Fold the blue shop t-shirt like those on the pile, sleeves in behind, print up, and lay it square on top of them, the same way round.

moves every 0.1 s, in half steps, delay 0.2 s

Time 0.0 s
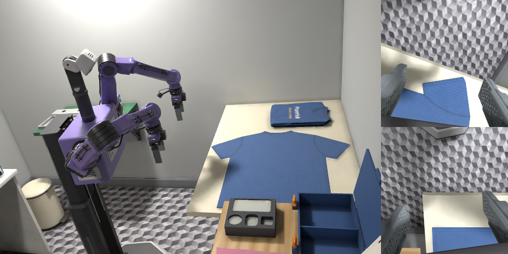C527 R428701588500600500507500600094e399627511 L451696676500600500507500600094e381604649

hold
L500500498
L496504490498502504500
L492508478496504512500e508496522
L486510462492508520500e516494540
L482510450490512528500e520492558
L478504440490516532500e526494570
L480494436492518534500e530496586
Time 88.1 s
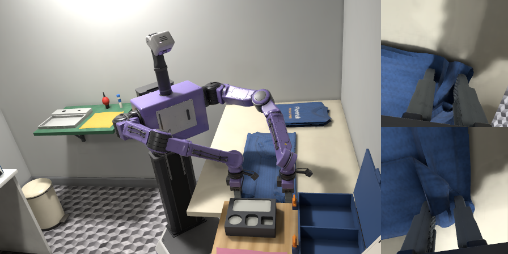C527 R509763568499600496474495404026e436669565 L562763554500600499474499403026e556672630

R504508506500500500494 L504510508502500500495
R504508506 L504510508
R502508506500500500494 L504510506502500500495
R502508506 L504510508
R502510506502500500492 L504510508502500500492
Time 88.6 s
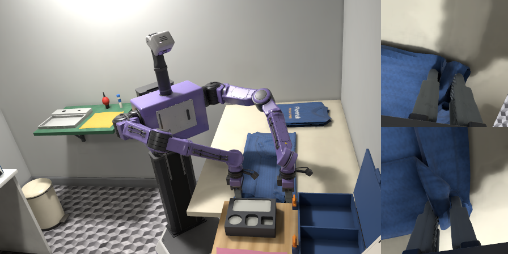C527 R509763569499600495474495404019e436669565 L563763556500600498474498403019e556672631

R502508508502500500492 L504510508502500500492
R502510506502500502494 L504510506502500500495
R502508506502500502494 L504510506502500500495
R502510506502500500495
R502508506502500500495 L502512506
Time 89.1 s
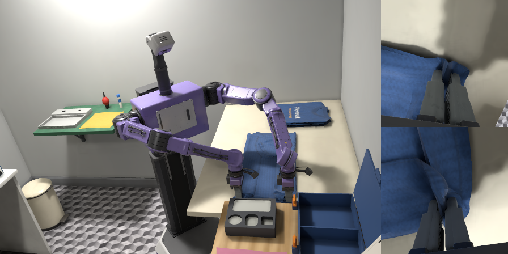C527 R509763570499600495474495404010e436669565 L563763557500600499474499403009e557672632

R502508504500500500495
L502510504
hold
hold
L502508504
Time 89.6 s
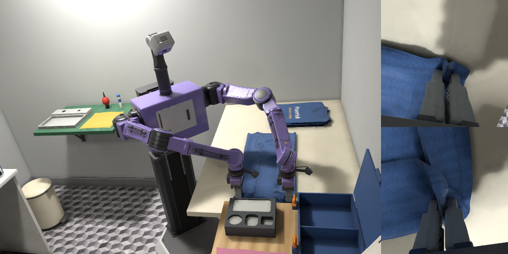C527 R509763571499600495474495404009e437669566 L563763557500600499474499403009e557671633

R502500502 L502500504
R502490506 L504490506
R502478506502500500500 L504478508
R502468508 L504468508
R502458508502500500500 L502458508
R502454510 L502454510
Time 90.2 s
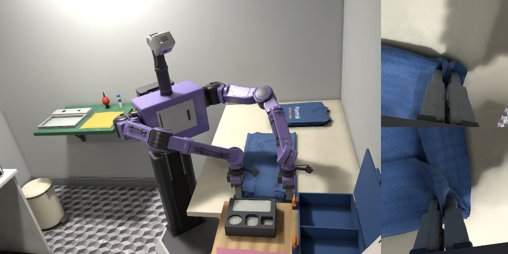C527 R510761571499600495474495404009e436667565 L564762558500600499474499403008e558670634

R502450510 L502450510
R502448512502498500500 L502448512
R504442512 L502444512
R502440512502500500500 L502438512e510474526
R502436512 L504436512
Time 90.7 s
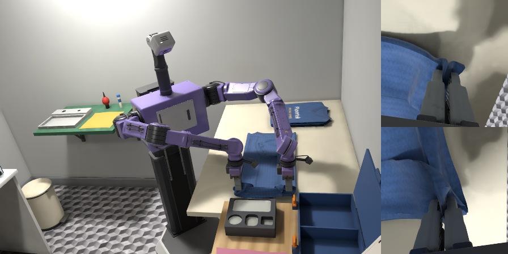C527 R511750574499600496474496403009e435661565 L564750560500600499474499403008e560663638

R502434514 L504434514
R504430516502500500500 L504432516
R504430516 L504428516
R504428514 L504426516
R504428514502500500500 L504426514
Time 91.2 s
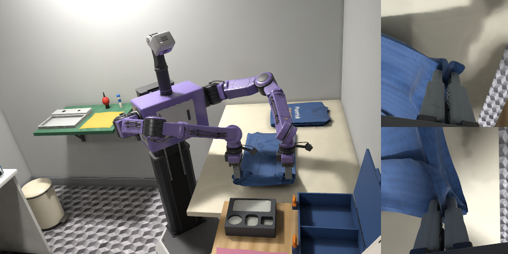C527 R511736576499600497474497404009e433653566 L565737563500600499474499403008e562657644

R504426514 L504428514
R504426514 L504428514e502478522
R504426514 L504426516
R502428514502500500500 L504426516
R502430516 L504428514
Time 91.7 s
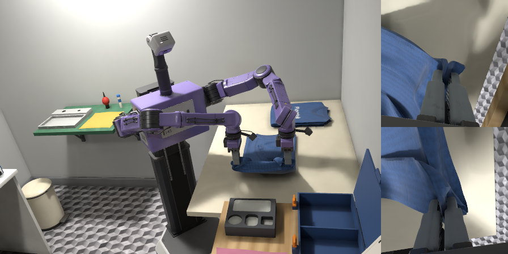C527 R512718580500600498474498403009e432645568 L566718567500600499474499403008e563650649

R502432514 L504432514502500500500
R502432514 L504434512
R504436512502500500500 L504436512
R504440512 L502440512
R502444512 L502444512
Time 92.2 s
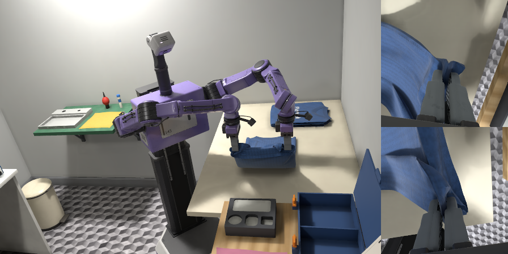C527 R513704583500600499474499403009e431638571 L567704570500600500474500403008e562644654

R502448512 L502448512
R502450510 L504450510e498490506
R502456510502500500500 L502456508
R502460508 L504460508
R502468506 L502466506
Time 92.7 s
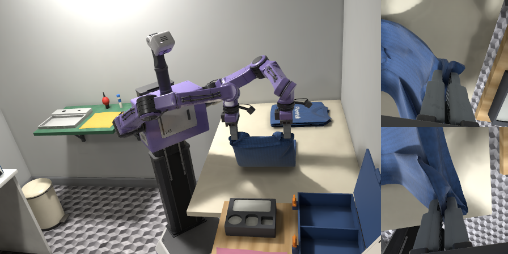C527 R514690586500600500474500403009e431633575 L568690573500600500474500403008e561639656

R500470504 L500472506
R500482504 L500482504
hold
R500498502
hold
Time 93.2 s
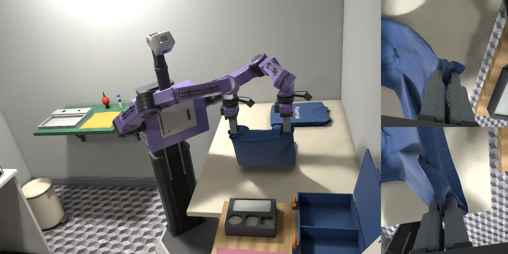C527 R514684587500600501474501403009e431631577 L569684574500600500474500403008e560637657

hold
hold
hold
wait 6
Re500508492
Re502518486
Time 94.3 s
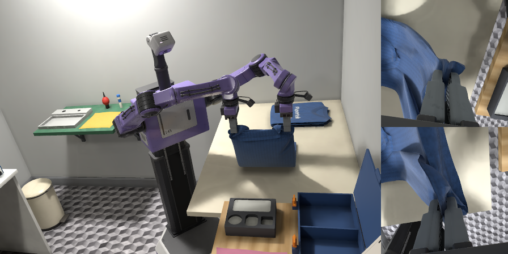C527 R514684587500600501474501403009e431630577 L569684574500600500474500403008e560637657

R500504504 L500502504
R502508512e506520490 L502506512
R504514522e510518494 L504512524
R508518532 L506518532
R510522540 L508522538
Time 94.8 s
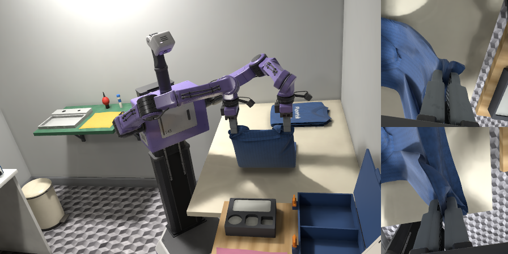C527 R514684588500600501474501403009e432633575 L569685575500600500474500403008e560637658

R510524544 L510524542
R510526546 L510526544
R510530548500500498500 L510528546502502500500
R510530548 L510526546
R510528548 L510526546
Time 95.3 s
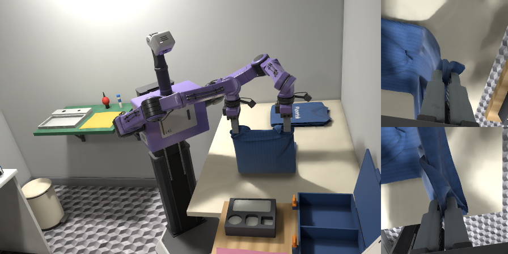C527 R517690597500600501474501403009e435636576 L571690584500600500474500403008e564641667

R510526546 L508526544
R510524542 L508524542
R508522536 L508520536
R508518530498500500500 L506518530
R504514522 L504514522
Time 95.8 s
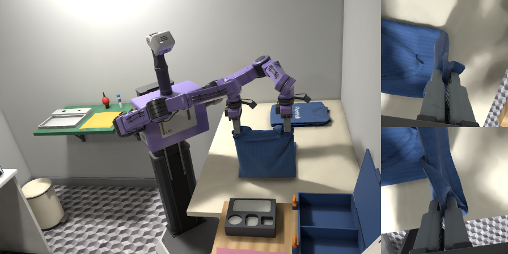C527 R519696608500600501474501403009e440639579 L573696594500600500473500404008e567646676

hold
R500502504
hold
hold
hold
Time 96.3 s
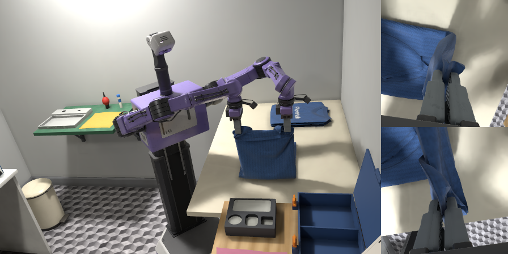C527 R520698611500600500474500403009e442641581 L574698598500600501473501404008e567649681

hold
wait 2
R498500498 L498500496 B500500501
B500500503
R498500498 L498498496 B500500505
R498500498 L498498496498502500500 B500500507
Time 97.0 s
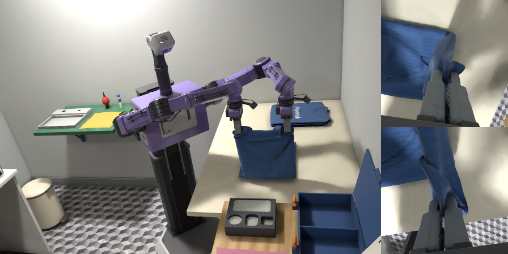C527 R520698611500600500474500403009e442641581 L574698597500600501473501404008e567648681

R496498496500502500500 L496498492 B500500508
R494498494 L494500490500502500500 B500500509
R494498490500504500500 L492500484500502500500 B500500510
R492500488500504500500 L490500480500504500500 B500500511
R492500486500504500500 L490500478500506500500 B500500512
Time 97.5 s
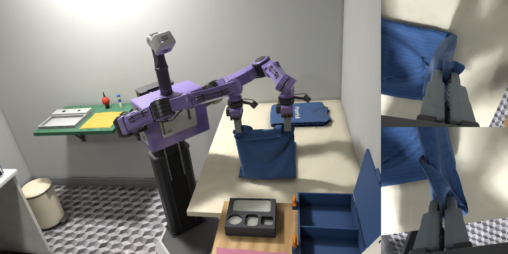C527 R521698612500600500475500403009e443640581 L575698599500600500475500403008e567648683

R490500486500504500500 L490500478500506500500 B500500514
R490500484500506500500 L488498474500506500500 B500500515
R490500482500506500500 L486498472e500496474 B500500516
R488500480500506500500 L484500468500506500500 B500500517
R486500478500506500500 L484500466500508500500 B500500519
